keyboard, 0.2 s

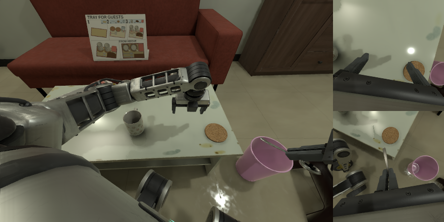R 334 325 141, -30 89 34, 75 0 66, 4. L 90 401 362, 1 97 26, 100 0 -2, 106. Base. Head 28 48. Camera 500, 0 74 67, 100 0 0

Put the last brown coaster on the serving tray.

R> x4 L> d53 f4 s26 e5 z3
